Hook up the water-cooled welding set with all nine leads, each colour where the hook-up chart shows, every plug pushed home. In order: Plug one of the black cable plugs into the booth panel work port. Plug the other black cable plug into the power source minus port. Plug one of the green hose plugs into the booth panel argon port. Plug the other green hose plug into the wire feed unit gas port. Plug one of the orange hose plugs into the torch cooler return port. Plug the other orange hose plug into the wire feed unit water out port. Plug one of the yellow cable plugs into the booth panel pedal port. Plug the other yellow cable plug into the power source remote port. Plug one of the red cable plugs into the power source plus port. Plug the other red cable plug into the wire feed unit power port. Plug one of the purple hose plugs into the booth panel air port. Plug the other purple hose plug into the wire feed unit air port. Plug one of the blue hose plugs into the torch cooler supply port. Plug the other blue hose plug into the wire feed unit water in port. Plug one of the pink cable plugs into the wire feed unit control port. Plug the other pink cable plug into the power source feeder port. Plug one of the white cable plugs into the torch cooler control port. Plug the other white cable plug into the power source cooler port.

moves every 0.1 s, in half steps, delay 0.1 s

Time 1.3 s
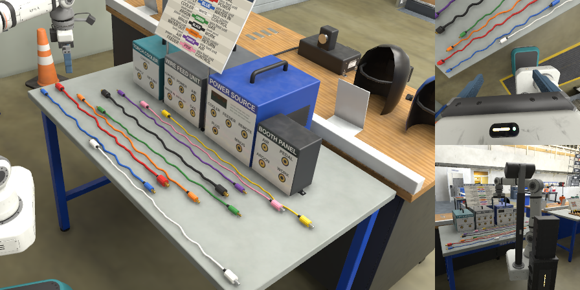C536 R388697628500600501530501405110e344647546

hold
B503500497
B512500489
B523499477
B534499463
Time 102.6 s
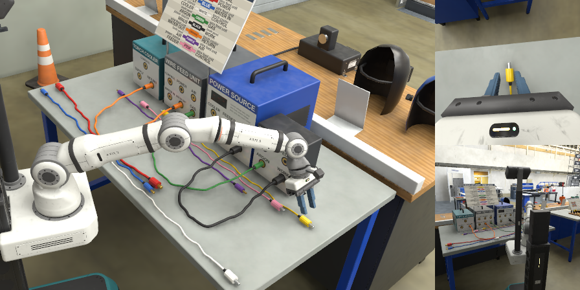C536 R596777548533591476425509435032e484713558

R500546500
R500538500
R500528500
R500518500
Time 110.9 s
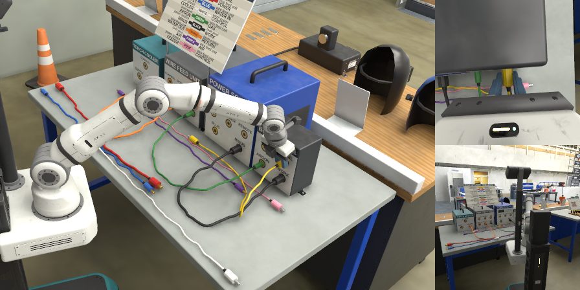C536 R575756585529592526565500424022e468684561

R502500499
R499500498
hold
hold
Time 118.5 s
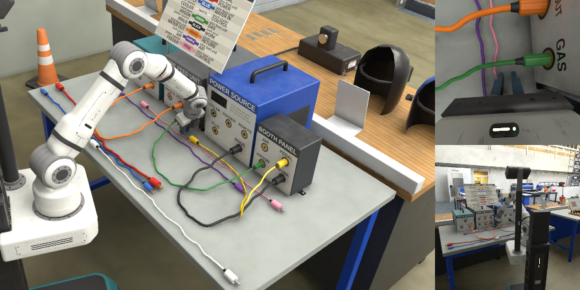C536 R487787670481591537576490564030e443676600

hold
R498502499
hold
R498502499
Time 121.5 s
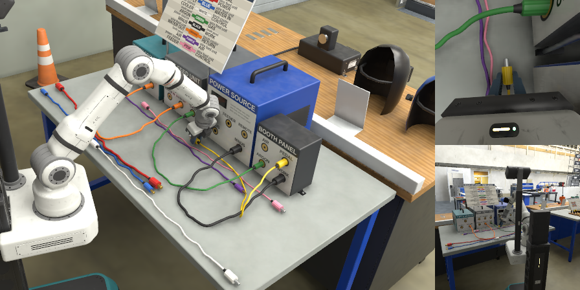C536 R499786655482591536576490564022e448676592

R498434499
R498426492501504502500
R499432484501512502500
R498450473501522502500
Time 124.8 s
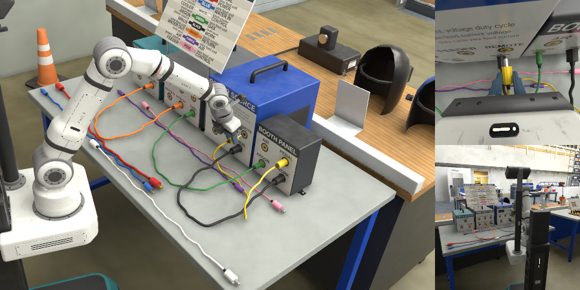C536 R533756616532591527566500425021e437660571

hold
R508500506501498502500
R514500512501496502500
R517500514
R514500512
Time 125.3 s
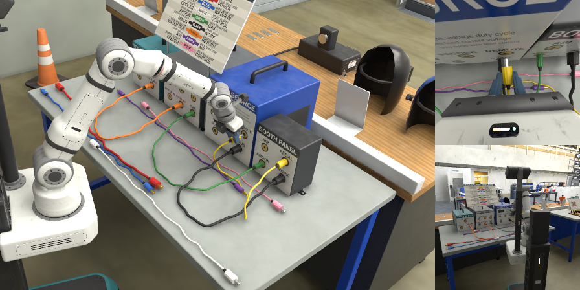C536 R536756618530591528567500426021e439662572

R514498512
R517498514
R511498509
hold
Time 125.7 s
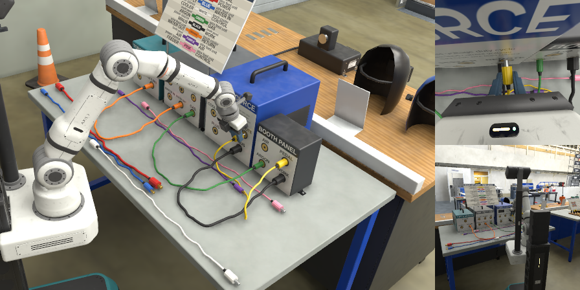C536 R538756620530591527567500425021e442663573

hold
R513498515
R524498524
R527498527
R526498525
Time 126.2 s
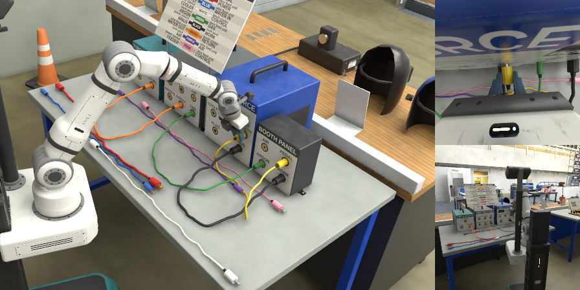C536 R539756621529592526566501425022e444665575

R526500525
R518498518
R509500510
R501500502
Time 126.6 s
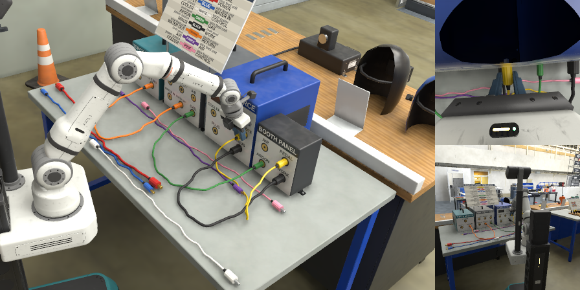C536 R540756622528592526566500425022e444666575

R498498501
hold
hold
R498498501502498499521
hold
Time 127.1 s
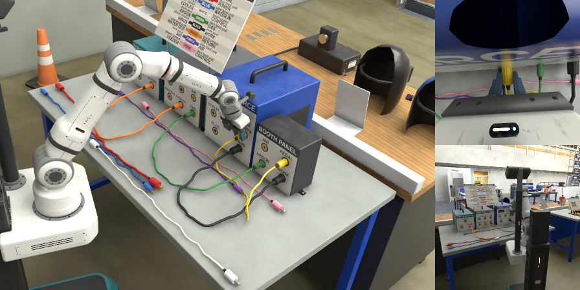C536 R540756622530592527566500425022e443665574

hold
hold
hold
hold
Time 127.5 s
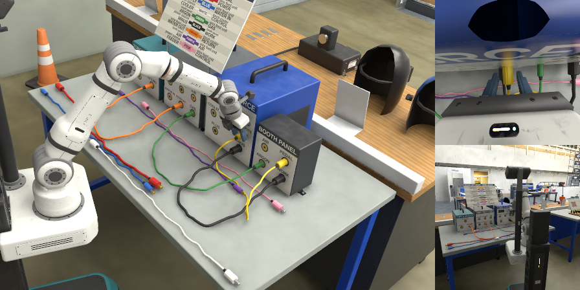C536 R540756622530591528567501426043e443665574

R500498500
R497488497
R494474493
R485452486
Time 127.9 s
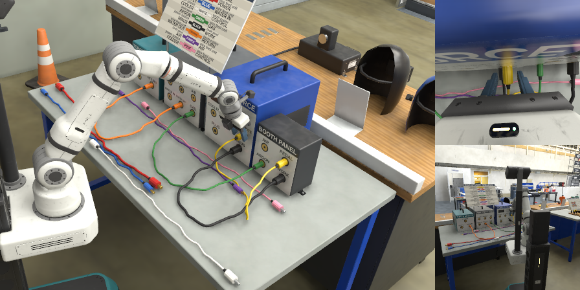C536 R539753621530591528567501426043e442664574

R478440482500504500500
R466448479500512500500
R460470477498522501500
R453494475498530501500
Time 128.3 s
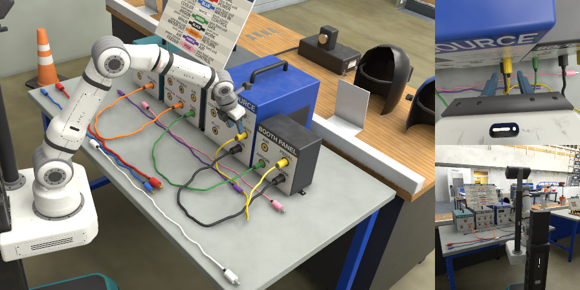C536 R532744617533591524559500419043e433658570

R448510472500536500500
R445516471500538500500
R446518473498540501500
R446518473498540501500
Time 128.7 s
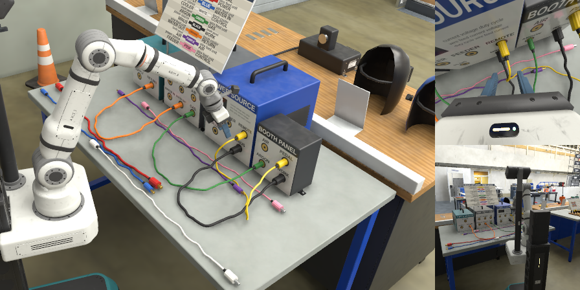C536 R521748611538591514535500406043e424654568

R445520471500540500500
R443518471500540500500
R443518471500540500500
R444518473501540502500
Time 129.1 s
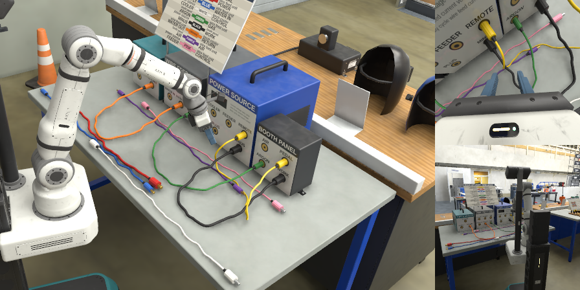C536 R510752605541591504508501400043e416651566

R443518471501540502500
R443518471498540501500
R443520471498540501500
R443518471500540500500
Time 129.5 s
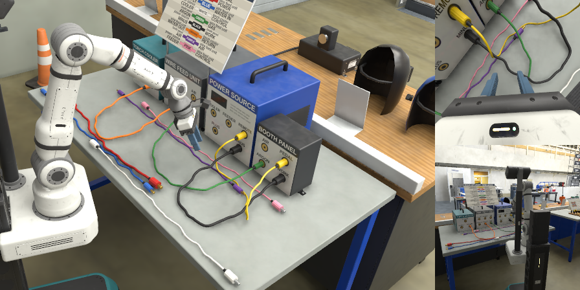C536 R500755600540592493483500401043e410649565

R443518471501540502500
R441518472501540502500
R442520474500540500500
R441520472500538500500
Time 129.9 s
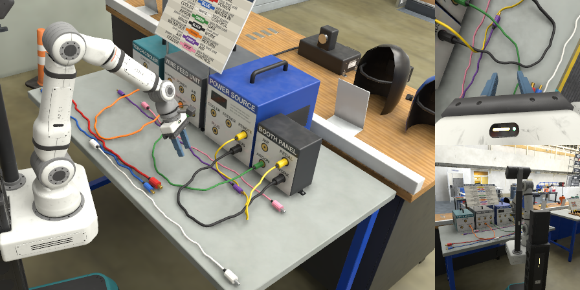C536 R488759595536592483457501410043e405648563

R441518472500538500500
R441518472501540502500
R442518474501540502500
R442518476500538500500
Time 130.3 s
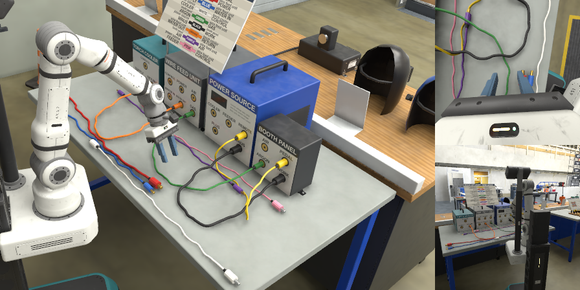C536 R476763589530592475434501425043e402648562

R445516477500534500500
R459512483501526502500
R476508489501518502500
R488506493
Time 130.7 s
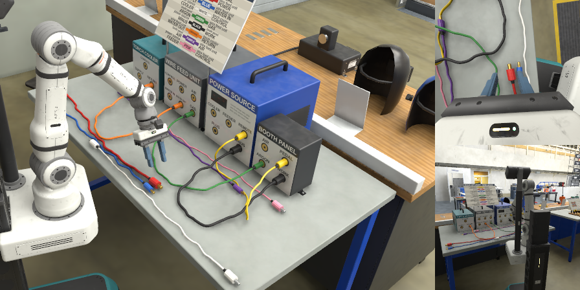C536 R467766585524592469420501440043e400648561

R493502498500504500500
R498500499
hold
hold
hold
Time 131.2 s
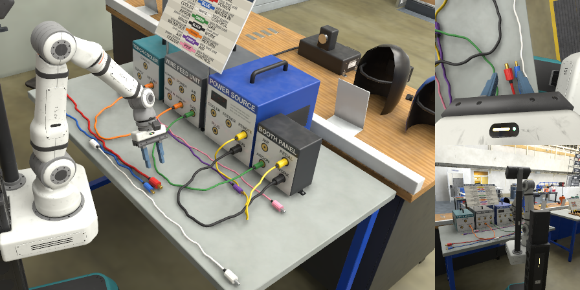C536 R467766585524592469420501441043e400647561

R495506504506500505477
R488512510511500509500
R481518514519500515500
R477522520525498520500
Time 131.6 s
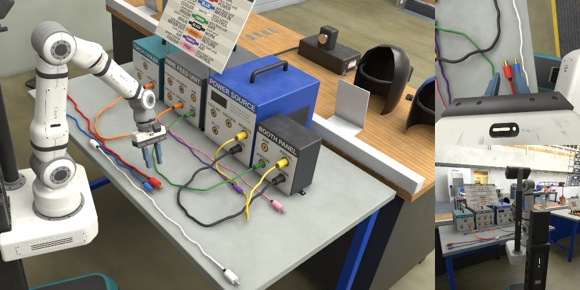C536 R465768587518595476420500441024e400647561

R475526520527498521500
R477530520527500519500
R481536514519500513500
R490544509511500507500
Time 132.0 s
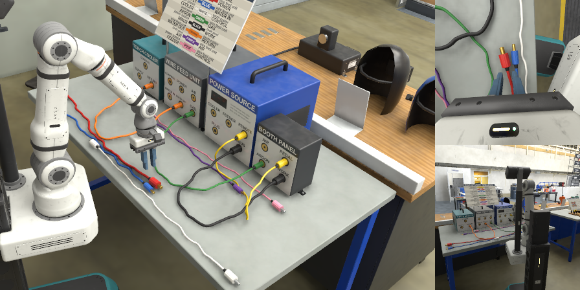C536 R460775590506600493420500440020e402648561

R495552506505500503500
R499556502
R499550498
R502540499
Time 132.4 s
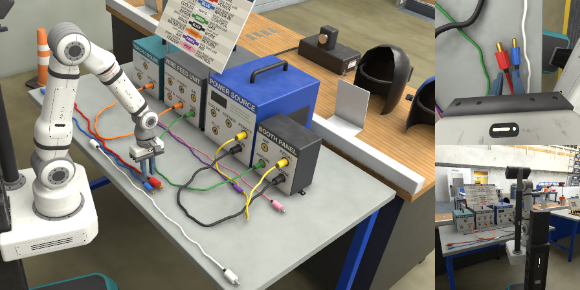C536 R460786591505600495420501440020e411650566

R500528500
R500518500
R500508500
hold
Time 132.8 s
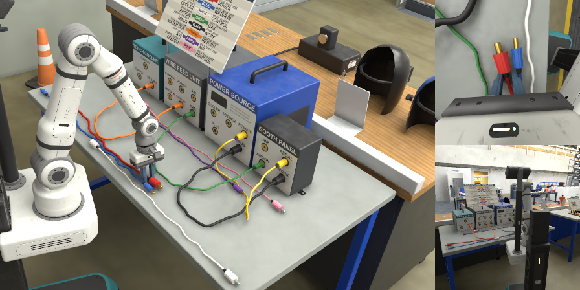C536 R460789591505600495420501440020e415651569

hold
R500500500500500500523
hold
hold
R498502499
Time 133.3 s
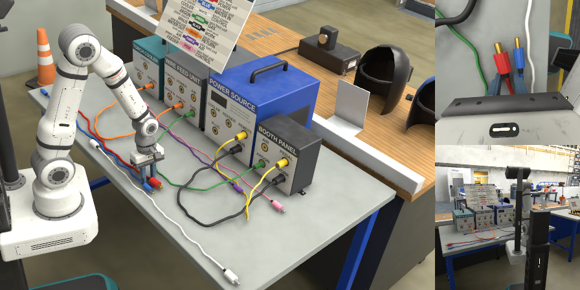C536 R460789591505600495420501440035e415651569

hold
hold
R499502498
R504502493
R512500486
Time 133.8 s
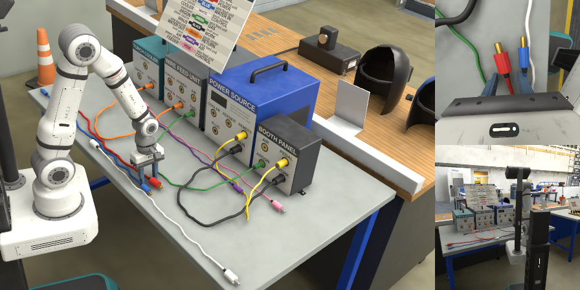C536 R460789591505600495420501440042e415651568

R522500477
R529500472
R529500472495500497500
R527502477491500492500
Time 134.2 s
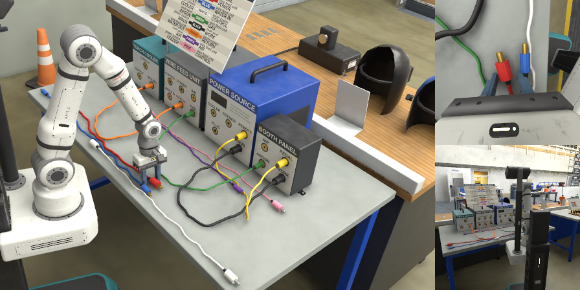C536 R464789586505600495420501440043e418652567

R513500488484500488500
R506500492478500484500
R501498498473500479500
R502498499473500479500
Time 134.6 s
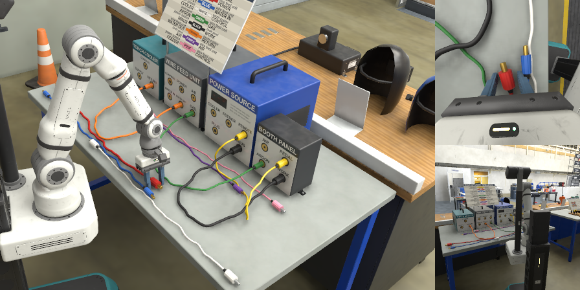C536 R467789584514598483420501440042e417652570

R502498501478500484500
R501498502486500489500
R501500502492500494500
R500500500
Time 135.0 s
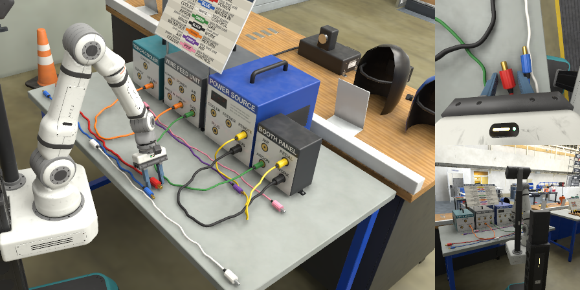C536 R467788584524592469420501440043e417653574

hold
R500500500500500500500
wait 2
R500500500500500500460
R500500500500500500460
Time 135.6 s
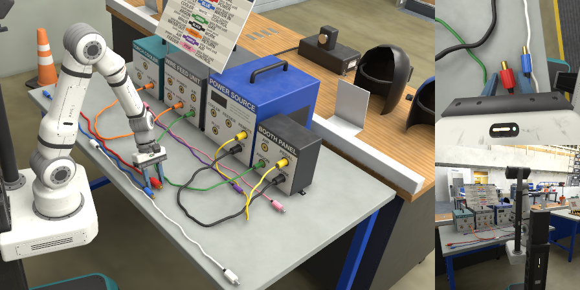C536 R467788584524592469420501440042e417653575

R500500500500500500460
R500500500500500500461
hold
hold
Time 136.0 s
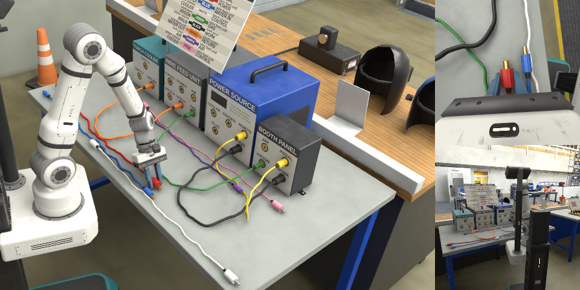C536 R467788584524592468420501440027e417653575

R500494500
R498480499
R498460499
R498436501
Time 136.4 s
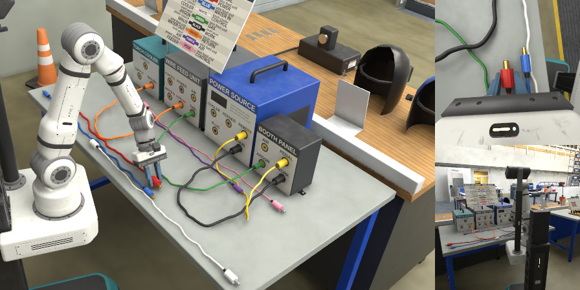C536 R467783584524592469420501440027e414651572

R502428506500496500500
R508432512500490500500
R515450523500482500500
R526472536500472500500
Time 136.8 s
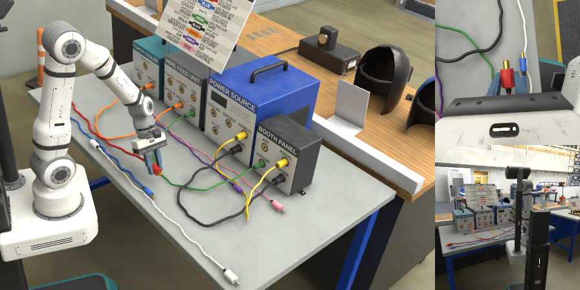C536 R468771587526592471424501435027e404648565

R532488543500466500500
R533494546500462500500
R533494548500462500500
R533494548500462500500
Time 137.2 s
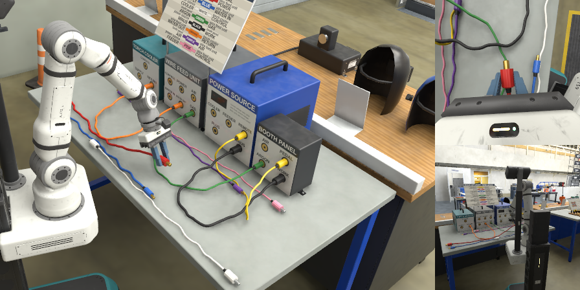C536 R475769597534592479445500416027e406649567

R533496548500462500500
R531494549500460500500
R531494549500460500500
R531494549500462500500
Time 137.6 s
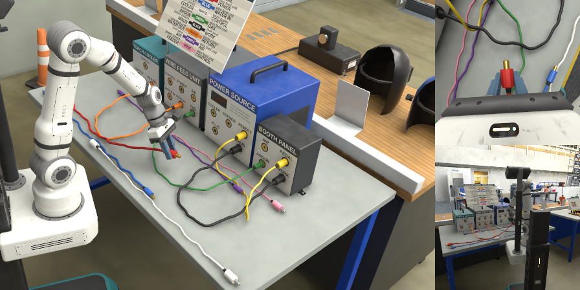C536 R482768607538592488470500404027e409650569

R531496549500462500500
R531496549500462500500
R531496547500460500500
R531494547502460499500
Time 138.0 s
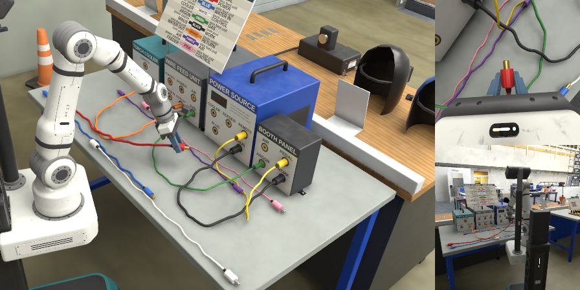C536 R488768617540592499498500400027e412651572

R530494550502462501500
R530494550501462502500
R530496550500460500500
R529496548500460500500
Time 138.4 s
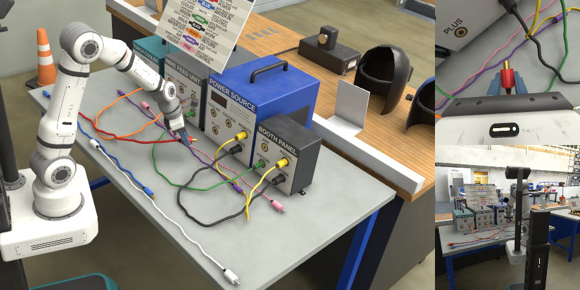C536 R495767627539592510525500403027e416653575

R529494548500460500500
R529494548500460500500
R528494550500460500500
R527496548500462500500
